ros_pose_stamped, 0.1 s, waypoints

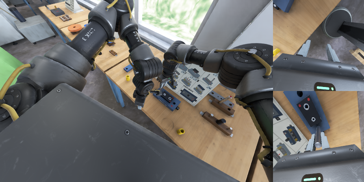R 546 49 123, 0 0 -100, -84 54 0, 18. L 331 120 151, 0 0 -100, -98 -21 0, 54. Base. Camera 111 33 675, 46 25 -85, 48 -88 0
right_pose: {position: {x: 0.5456, y: 0.0494, z: 0.1228}, orientation: {x: 0.479, y: -0.878, z: 0.001, w: 0.001}}
right_gripper: {position: 0.0177}
left_pose: {position: {x: 0.3305, y: 0.1201, z: 0.1514}, orientation: {x: -0.777, y: 0.629, z: 0.000, w: 0.000}}
left_gripper: {position: 0.0538}
base: {forward: 0.0000, left: 0.0000, turn_left: 0.000}

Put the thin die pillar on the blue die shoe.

right_pose: {position: {x: 0.5456, y: 0.0494, z: 0.1128}, orientation: {x: 0.479, y: -0.878, z: 0.001, w: 0.000}}
right_gripper: {position: 0.0000}
left_pose: {position: {x: 0.3294, y: 0.1209, z: 0.1515}, orientation: {x: -0.777, y: 0.629, z: 0.000, w: 0.000}}
base: {forward: -0.0002, left: 0.0000, turn_left: 0.000}
